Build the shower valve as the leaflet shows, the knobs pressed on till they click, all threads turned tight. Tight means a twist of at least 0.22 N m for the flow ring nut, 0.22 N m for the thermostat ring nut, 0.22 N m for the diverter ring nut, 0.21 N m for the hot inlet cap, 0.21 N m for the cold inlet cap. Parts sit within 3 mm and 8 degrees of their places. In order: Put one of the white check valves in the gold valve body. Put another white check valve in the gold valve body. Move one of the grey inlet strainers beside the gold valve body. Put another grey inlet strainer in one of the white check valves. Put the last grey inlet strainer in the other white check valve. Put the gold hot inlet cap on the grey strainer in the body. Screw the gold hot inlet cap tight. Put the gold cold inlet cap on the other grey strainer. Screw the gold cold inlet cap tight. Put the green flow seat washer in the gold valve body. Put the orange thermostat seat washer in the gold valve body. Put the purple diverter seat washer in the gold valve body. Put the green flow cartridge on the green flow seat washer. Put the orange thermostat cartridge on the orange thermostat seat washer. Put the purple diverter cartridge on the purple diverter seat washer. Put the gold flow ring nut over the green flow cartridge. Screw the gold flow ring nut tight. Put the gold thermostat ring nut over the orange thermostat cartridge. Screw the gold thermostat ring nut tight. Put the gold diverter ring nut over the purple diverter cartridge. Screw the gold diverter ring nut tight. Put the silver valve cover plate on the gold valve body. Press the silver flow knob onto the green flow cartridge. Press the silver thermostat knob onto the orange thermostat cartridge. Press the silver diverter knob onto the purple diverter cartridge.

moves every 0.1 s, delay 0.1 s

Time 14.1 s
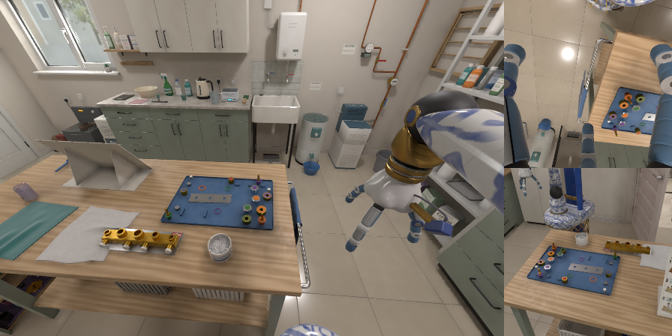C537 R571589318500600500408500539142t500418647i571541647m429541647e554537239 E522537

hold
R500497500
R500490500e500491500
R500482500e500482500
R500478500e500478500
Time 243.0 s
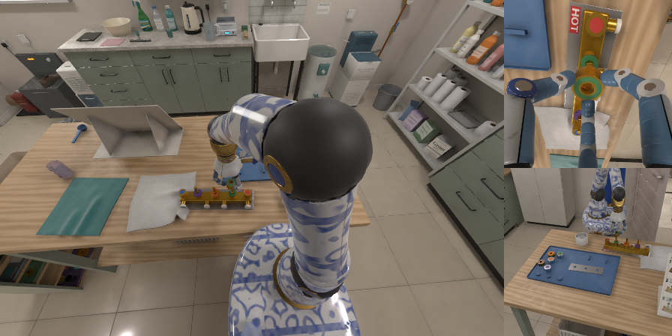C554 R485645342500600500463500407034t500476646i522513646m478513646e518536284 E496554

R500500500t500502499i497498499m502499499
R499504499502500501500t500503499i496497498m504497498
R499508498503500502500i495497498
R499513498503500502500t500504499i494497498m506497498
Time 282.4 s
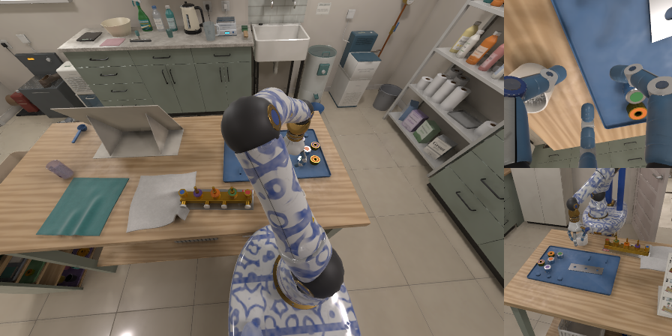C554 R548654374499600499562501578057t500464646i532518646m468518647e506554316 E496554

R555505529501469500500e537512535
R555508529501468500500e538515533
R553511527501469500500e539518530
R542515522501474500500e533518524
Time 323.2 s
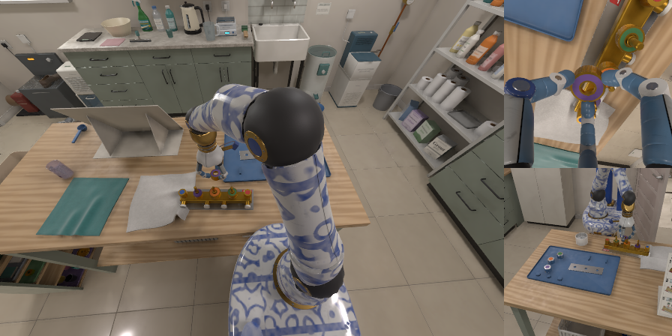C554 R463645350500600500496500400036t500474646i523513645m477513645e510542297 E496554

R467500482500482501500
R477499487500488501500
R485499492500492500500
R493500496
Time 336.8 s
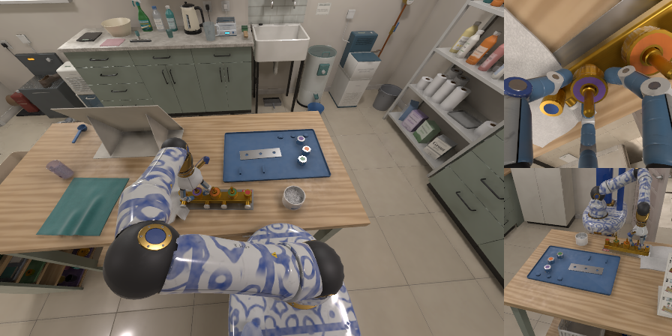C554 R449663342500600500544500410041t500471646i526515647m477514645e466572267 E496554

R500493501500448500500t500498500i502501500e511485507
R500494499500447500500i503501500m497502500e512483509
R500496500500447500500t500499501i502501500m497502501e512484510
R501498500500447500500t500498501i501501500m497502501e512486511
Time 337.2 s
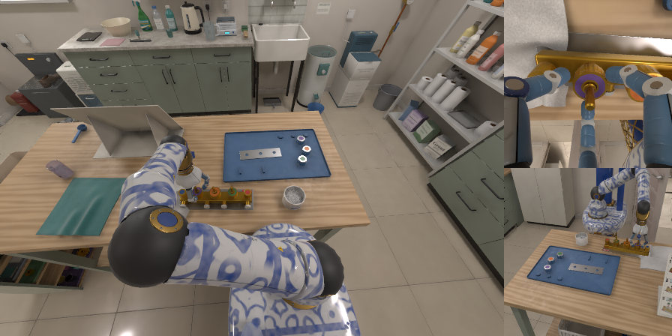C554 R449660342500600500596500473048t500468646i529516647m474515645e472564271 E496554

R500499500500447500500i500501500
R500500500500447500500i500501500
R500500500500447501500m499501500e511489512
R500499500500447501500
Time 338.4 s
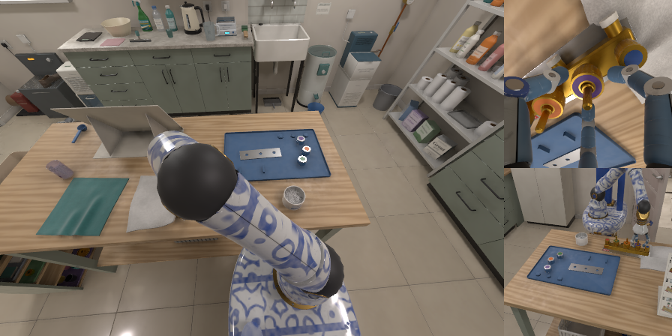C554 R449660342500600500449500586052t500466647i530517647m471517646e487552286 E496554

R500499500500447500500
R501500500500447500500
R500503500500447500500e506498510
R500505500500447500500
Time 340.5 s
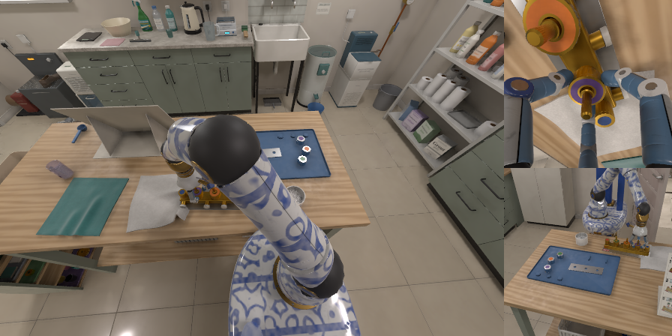C554 R449663342501600500416501446036t500473646i522513645m478514645e493550296 E496554

R499499499500540500500i481489490m516489492
R499499499500550500500
R500499500500554500500i482489491m516490492
R500499500500555500500t500515494i484490492m515491493e489504487
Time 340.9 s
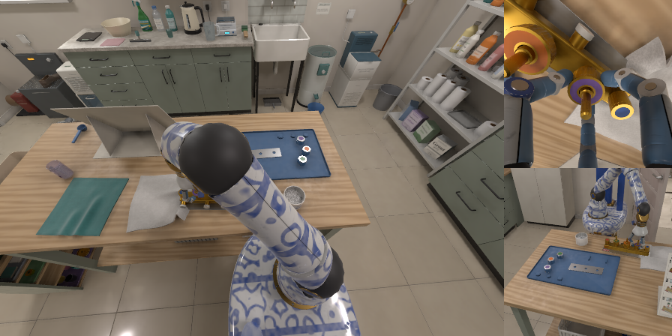C554 R449663342501600500400500508036t500472646i521513645m478513645e490551292 E496554

R500499499500555500500
R500499499500555500500i485491493m513491494
R500499499500555500500t500514495i486491494
R500499499500555500500e489506487
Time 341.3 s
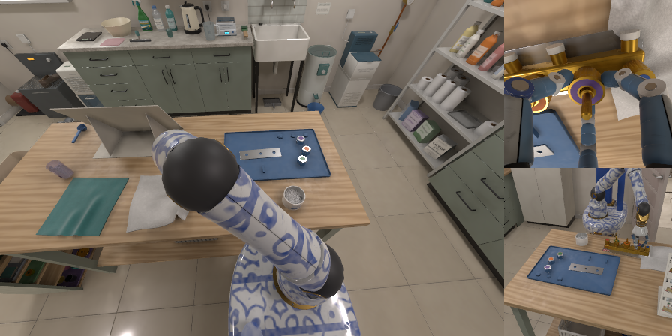C554 R449663342500600500432500573036t500472646i521513645m477513645e486553288 E496554

R500500499500555500500t500513495i487490494
R500500499500555500500t500512496i488490494m512492495
R500499499500555500500t500511496i489491494m511492495e488508486
R499499499500555500500t500510496i490491495m510493495
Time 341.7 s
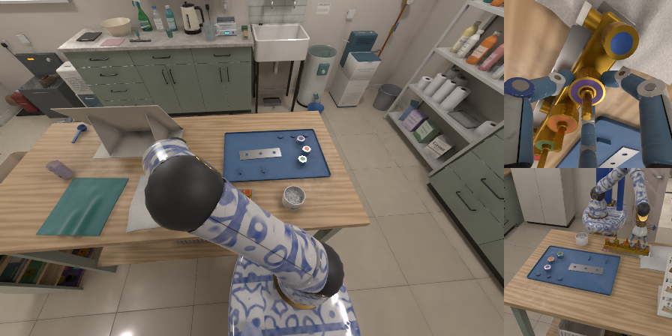C554 R449663342500600500511500599037t500473646i521513646m477514645e481556282 E496554

R499500499500555500500t500509497i491492496m509493496
R500500499500555500500t500508497
R500500499500555500500t500508497i490492495m510491495e488513486
R499500499500555500500
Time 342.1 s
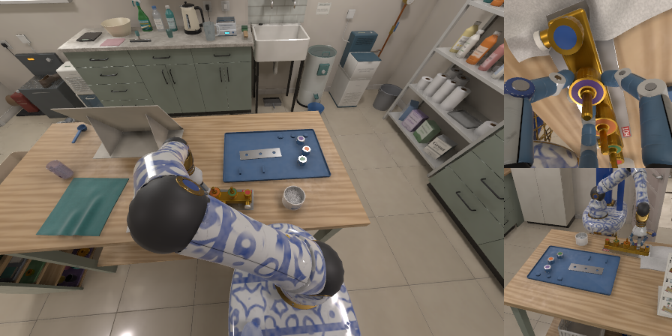C554 R449663342500600500588500548037t500474646i522513646m477515645e475562275 E496554

R499500499500555500500
R499500499500555500500e488514488
R499500499500555500500i488492494m510489495
R499500499500555500500t500509497
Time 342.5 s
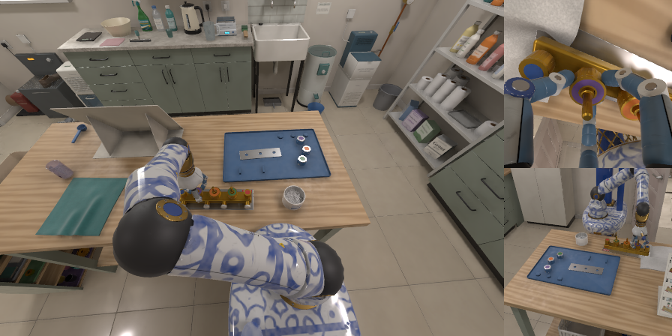C554 R449663342500600500594500466037t500474646i523513646m478516645e470567270 E496554

R499500499500555500500i487491494m510489495e488517490
R498500499499551500500i486492494
R498500500500531500500
R499501500500510500500i485496494m508490495
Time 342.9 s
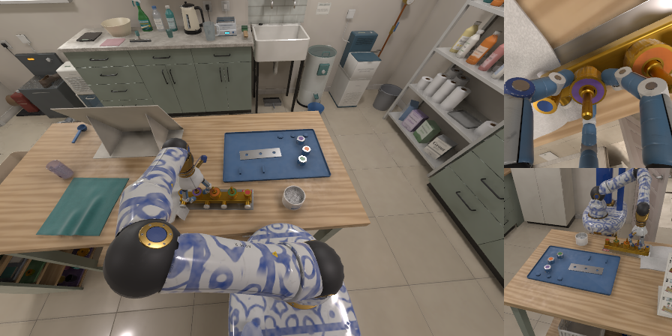C554 R449663342500600500544500410037t500474646i525512646m478514645e466573267 E496554

Rt500508497i486496494m508493496
Rt500507497i487496495m507494497
Rt500505498i491497497m505496498
Rt500502499i497499499m502498499
R499500500500498500500t500499500i501500500m499500500
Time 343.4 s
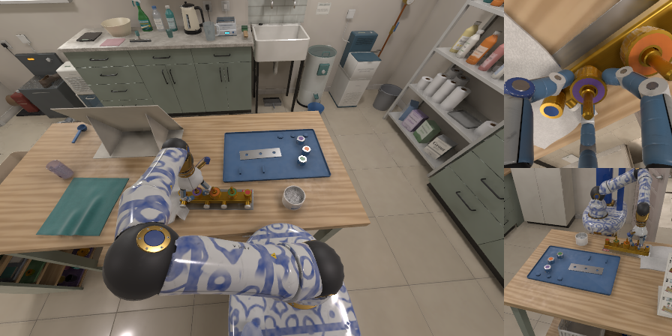C554 R449663342500600501540501408038t500473646i525513646m477513645e466573266 E496554

Rt500499500
R500500500500494500500t500498500i501500500m498501500
R501498500500475500500t500497500i501500500
R501495500500456500500t500496500i503501500m497502500e509487506
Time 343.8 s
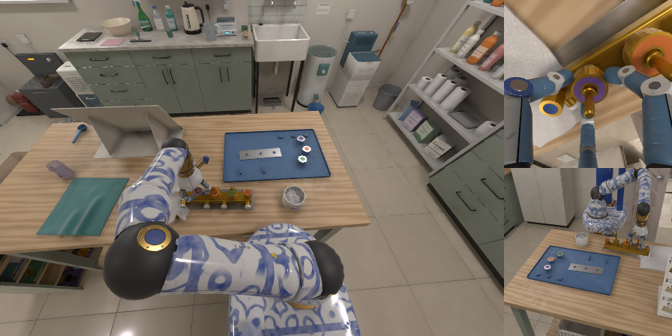C554 R449663342500600501556501417043t500471646i527515647m475514645e467571267 E496554

R501493500500448500500m498501500e511485507
R500493500500447500500t500498500e512483509
R500496500500447500500t500498501i501501500m498502501e512484510
R501498500500447500500i500501500m498502501e511486511
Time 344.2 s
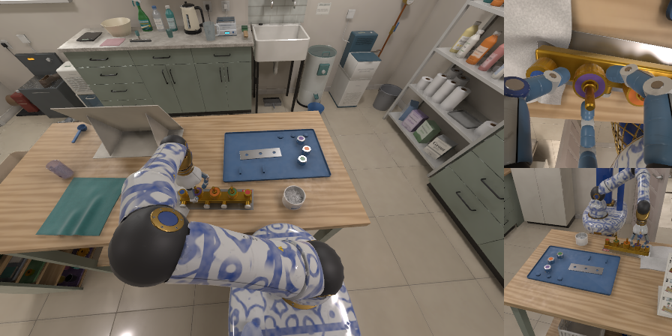C554 R449660342500600500599500484048t500468646i529515647m473515645e472564271 E496554

R500499500500447500500i500501500m497502501
R500500500500447500500t500499500i500501500
R500500500500447500500
R500499500500447500500e511490511
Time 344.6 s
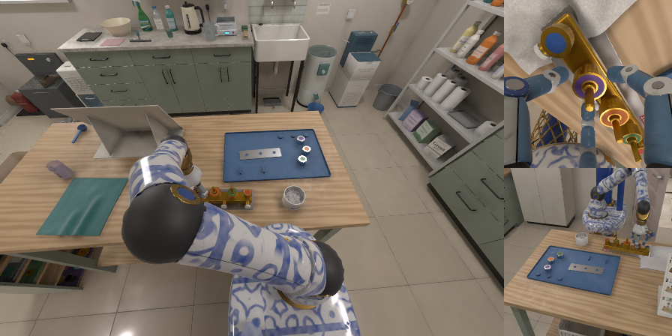C554 R449660342500600500579500561052t500466647i529517647m471517646e477559276 E496554

R500499500500447500500
R501500500499447500500
R501500500499447500500
R500499500500447501500e510493510
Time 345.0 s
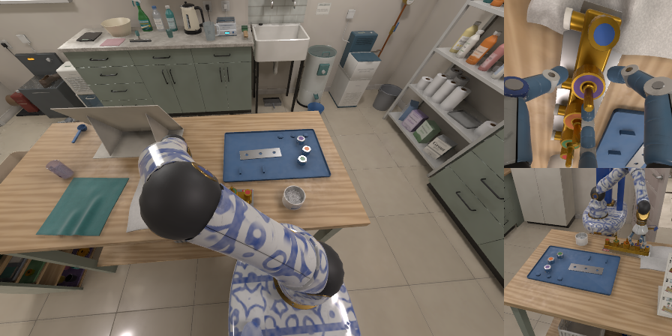C554 R449660342501600499508501600052t500466647i529517647m471517646e482554282 E496554

R500499500500447501500
R500500500500447500500
R500500500500447500500
R500499500500447500500
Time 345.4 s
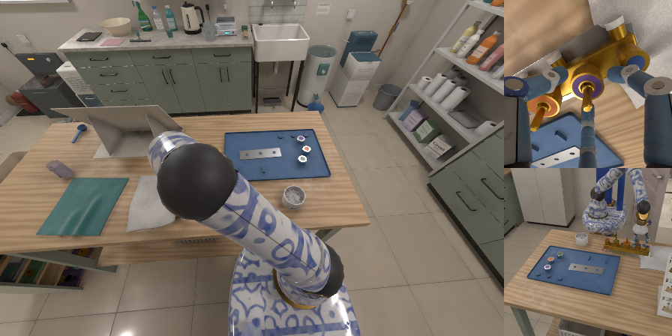C554 R449660342500600500432500574052t500466647i529517647m471517646e487552287 E496554

R500499500500448500500e508496509
R500500500500447500500
R500503500500447500500
R501505500500447500500
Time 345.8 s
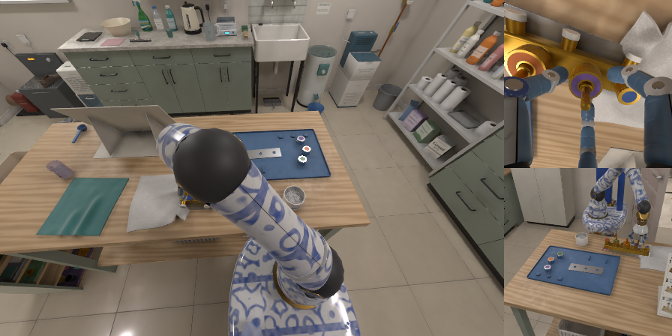C554 R449661342501600500400501501052t500466647i529517647m471517646e491550292 E496554

R501506500500447500500
R500506500500451500500e505501510
R500504500500470500500e502501504
R500501500500490500500
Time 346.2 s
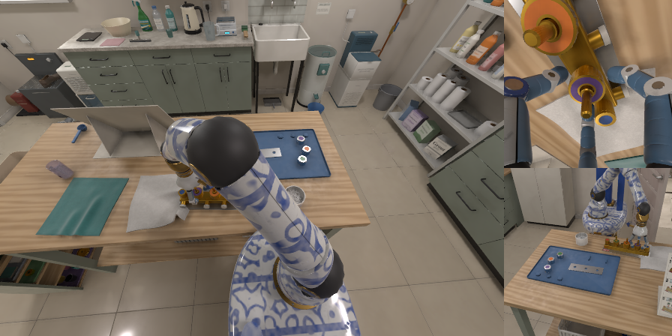C554 R449663342501600501421501438052t500466647i529517647m471517646e493550296 E496554

hold
hold
R500500499500501500500t500503500i497499500m502499501
R500500499500502500500t500505500i496498500m504498501
R500499500500502500500t500505500i496498500m504498500
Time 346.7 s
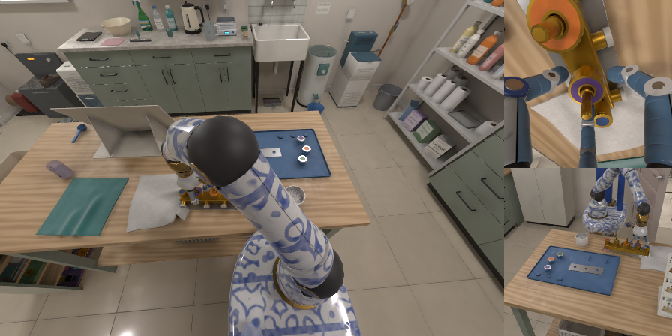C554 R449663342501600501422501438050t500467647i528516647m471516647e493550296 E496554

R500499501500502500500t500505500i496497500m505497500
R500500500500502500500t500508497i490494496m510494496
R500500500500502500500t500519492i477487488m523487488
R500500500500502500500t500522490i475486486m525486486
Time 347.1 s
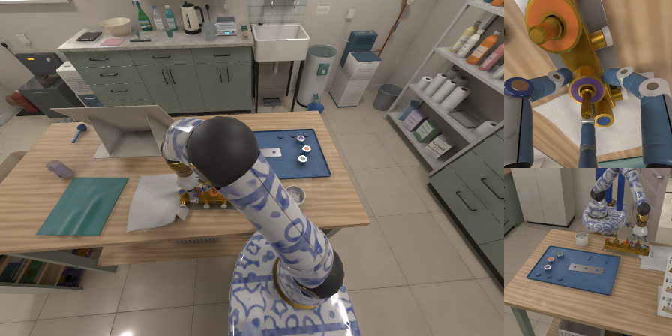C554 R449663342501600501420501440038t500472646i523513646m478513646e493550296 E496554

R500499499500504501500t500517493i480489490m519489490
R500499499500514501500t500520491i477486487m521487488
R500499499500527500500
R500499499500542500500m522487487
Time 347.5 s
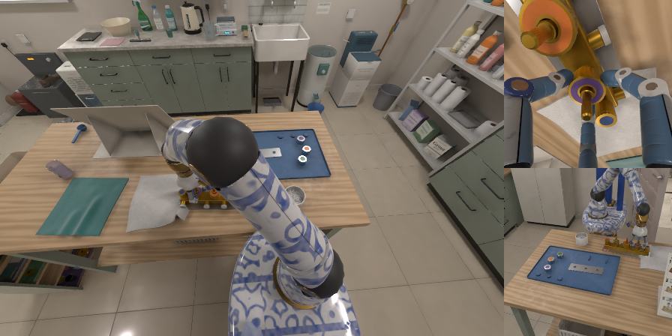C554 R449663342500600501414500449036t500473646i522513645m479513645e493550295 E496554

R500499499500552500500t500521491i477486487
R500499499499556500500e488504487
R500499499499557500500m523486487
R500499499500557500500
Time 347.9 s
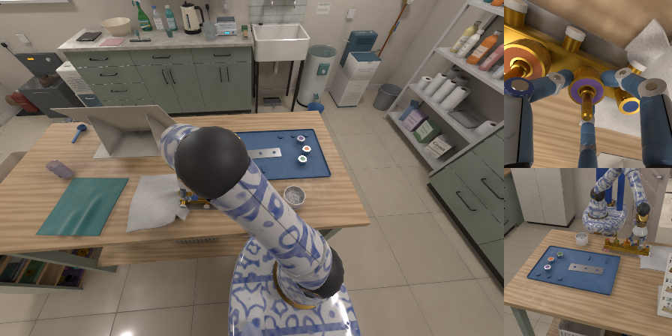C554 R449663342500600500405500531036t500473646i522513645m478512645e488552290 E496554

R500499499500557499500
R500499499500558499500e487506486
R499499499500557500500
R499499498500557500500t500519491i479486487m522487487
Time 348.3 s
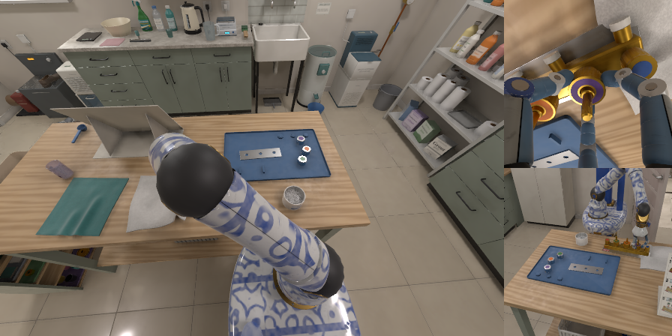C554 R449663342501600499454501589036t500473646i522513645m478513645e484554286 E496554

R499499499500557500500e488509485
R499499499500557500500
R499499499500557500500i479484487m523486487
R498499499500557500500t500520491i477483486m524485486
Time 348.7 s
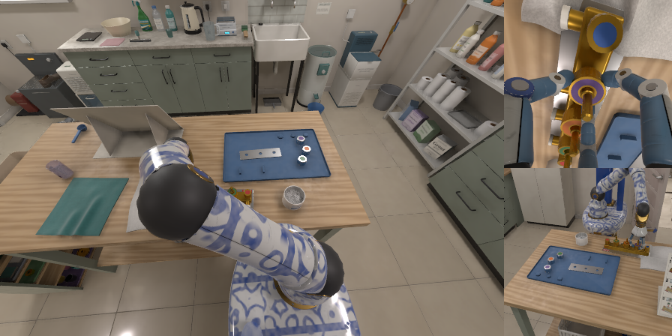C554 R449663342500600499538501592036t500473645i522514645m478513645e479558280 E496554

R499500499500558500500i475486485m522479484e486513484
R499499499501557500500i473488485m522477484
R499499499501554500500
R499499499500544500500
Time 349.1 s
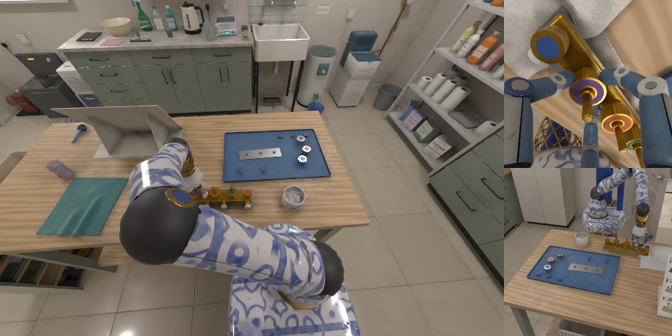C554 R449663342500600500598500520035t500474645i523510645m480517645e472564273 E496554

R499499499500532500500i473489485m521476484
R498499499500517500500
Ri471491485m519474484
R499499500
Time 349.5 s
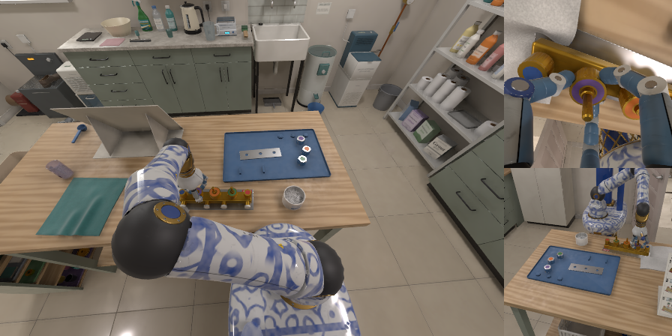C554 R449663342500600500598500481036t500474645i524509645m481518645e471566272 E496554

Ri470493485m518472484
R499499500500503500500
R499499499500512500500i470494485e496505495
R498499499500521500500m518471483
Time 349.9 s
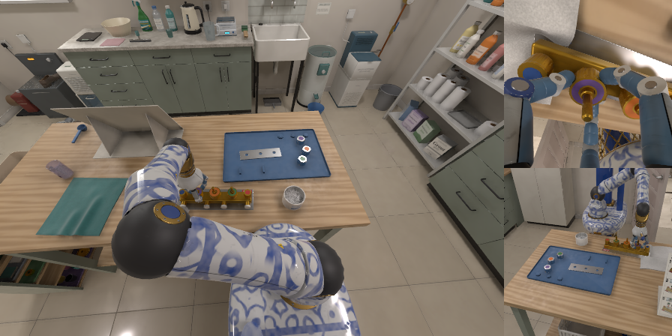C554 R449663342500600500598500480035t500474645i524510645m481517645e471566272 E496554

R498499499500524500500i470496485
R499499499500522500500
R499499500500514500500i469496485m517470483
R499500500500506500500i466496484m521475483
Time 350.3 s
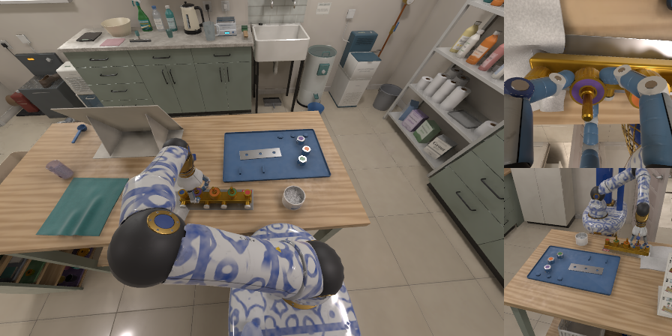C554 R449663342500600500586500449036t500475645i525509645m477511645e469569269 E496554

Ri465496484m525486486
Rt501513494i469494485m523504493
Rt501504498i480492490m507522506
Rt500501502i493489497m505517507
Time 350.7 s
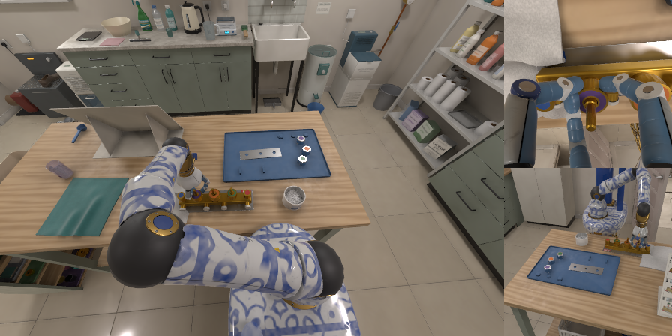C554 R448663343499600501584501446014t500488640i510513641m488487634e469569269 E496554

Rt500485507i513504506m486526513
Ri517505507m483530514
Ri518507506m479534514
Rt500496501i507502502m476537514
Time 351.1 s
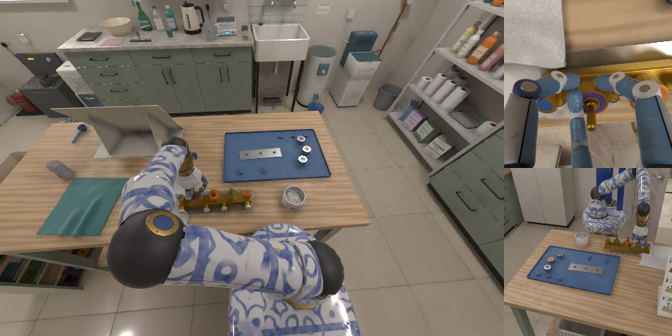C554 R448663343499600501584501446024t500477646i518512646m488490636e469569269 E496554

Ri499499499m474540513
Rm473543512
Rm472545510
Rm472547509
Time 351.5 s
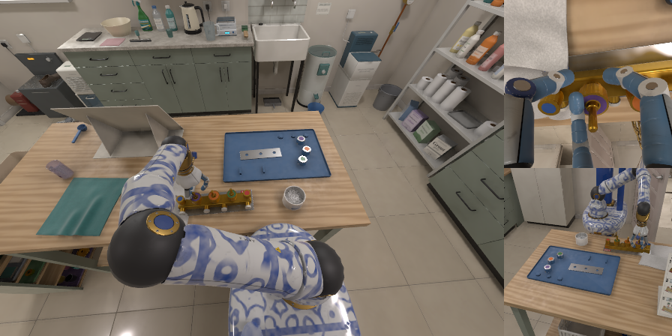C554 R448662343498600500584502445033t500473647i524513647m481495640e469568270 E496554

Rm472549507
R506507495m475550505
Rm483547501
Rm490541499
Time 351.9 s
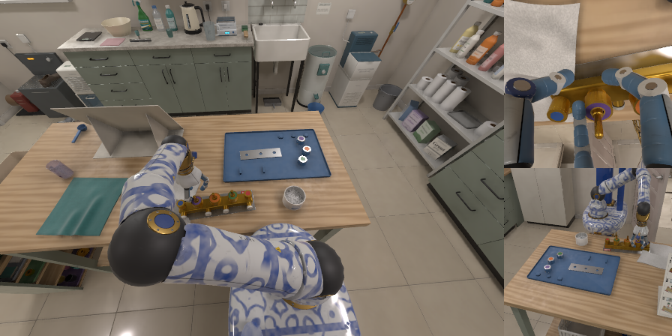C554 R448662343498600499583501445047t500473647i524513647m461512649e469568270 E496554

Rm499535498
Rm506529498
Rm513524497
Rm517520497
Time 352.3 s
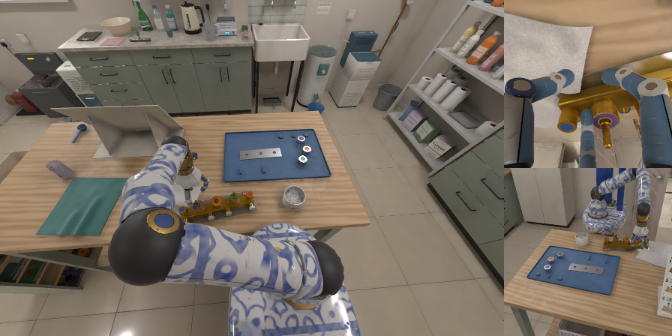C554 R448662342498600499583501444055t500473647i524513647m455525650e469569270 E496554

Rm521518496
Rm523516496
Rm525514495
Rm527512495
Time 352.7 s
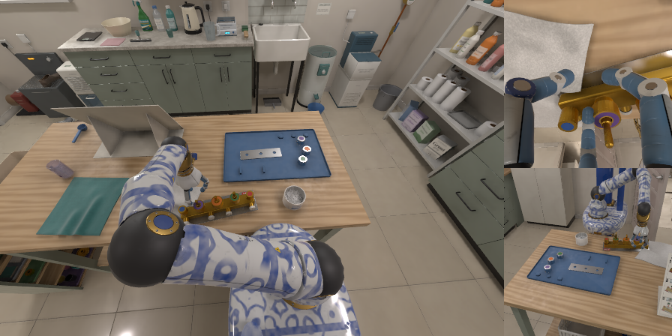C554 R448662342499600499583501444051t500473647i524513647m460524650e469569270 E496554

Rm524512495
Rm515514495e504494502
Rm507511497e513483511
Rm502510499e520476518
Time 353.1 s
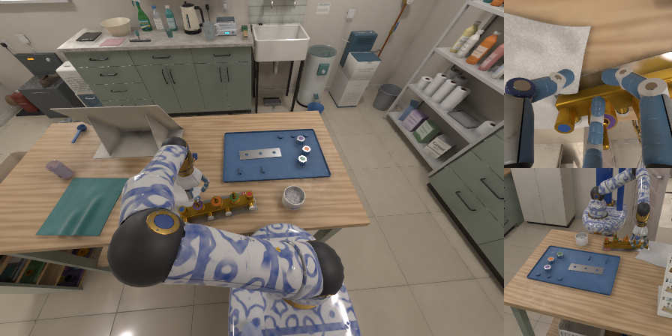C554 R448663342499600500583500445037t500473647i524513647m489524644e469568270 E496554

R504502499m496507501e520477519
Rm493506502e513486511
Rm491505503
Rm489504503
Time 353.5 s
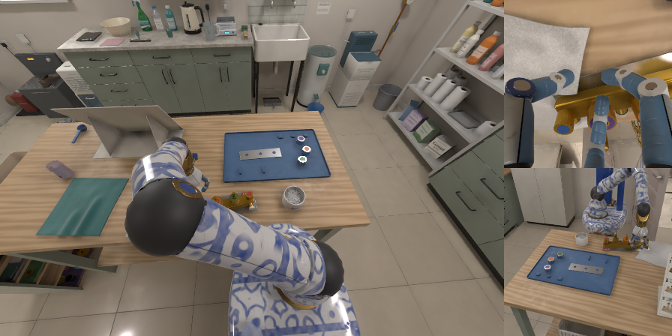C554 R448663342500600499584500445038t500473647i524513647m492525643e476560277 E496554

R500500499500500500500m487503504
Rm485503504
Rm485502504
Rm485501504
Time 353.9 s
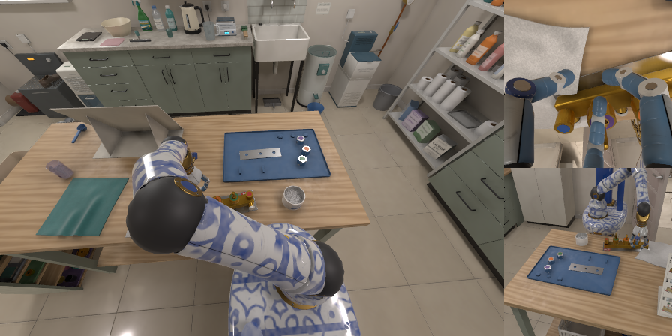C554 R448663343500600499583499445038t500473647i524513647m486523645e476560278 E496554

Rm486501503
Rm487502503
Rm488502502e508493507
Rm489501502e514488513
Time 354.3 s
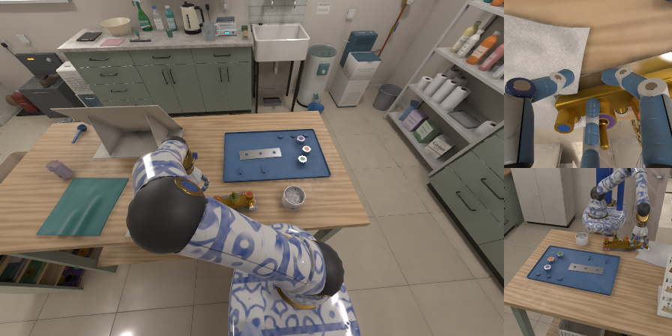C554 R448663343500600499584500445038t500473647i524513647m480519646e476560278 E496554

R501501499m489500502e514488514
R500499498t500505500i496498500m500496501e511491511
R500497499m504497500
R501492499t500505500i496498500m506497499
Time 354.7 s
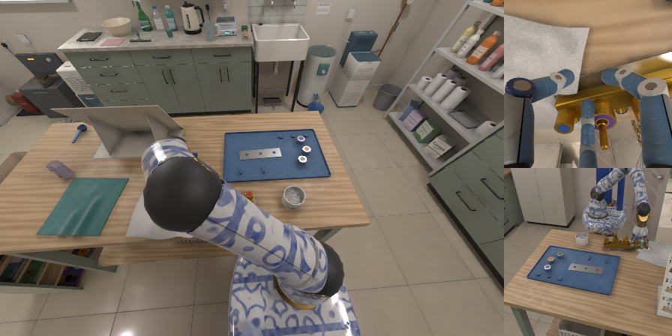C554 R448663342500600499584500445039t500474647i523513647m474514647e482556283 E496554

R500486500t500505500i495498500m507497499
R500481500t500505500i496498500m506497499
R500477500t500505500i496497500m505497500
R501479500500498500500t500505500i496497500m504497500
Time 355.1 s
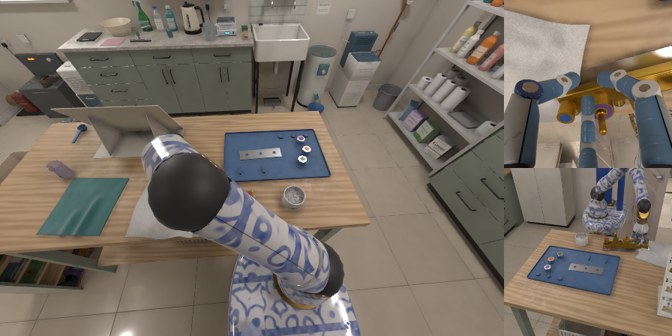C554 R448657342500600500584500445024t500481647i517510647m481511647e484553282 E496554

R501487500501494500500t500505500i495497500m504497500
R500491499503488500500t500505500i495498500m505497500
R500488497505481501500t500505500i495497500m505498500
R503486492506474500500t500505500i495497500m505498500
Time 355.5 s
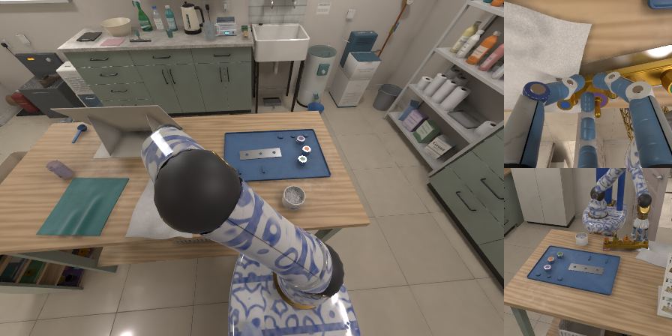C554 R448650342499600502589501454012t500488647i513507647m486508647e488550280 E496554

R505486485508467499500t500505500i495497500m505497500
R505488480510462498500t500505500i495497500m505497500
R506491477511461497500i495497500m505497500
R507496476511461496500t500502499i497498498m502498499
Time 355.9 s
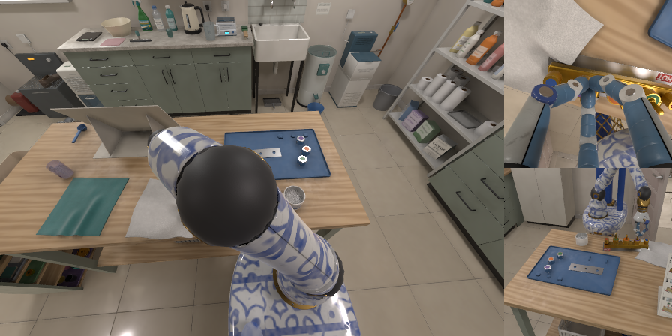C554 R450644337496599513600503502001t500493647i508505648m492505647e499542275 E496554

R507500475511461494500t500506497i493496496m506496496
R507503475512461492500i493496496m506496496
R507506476512462491500
R507510478513463490500
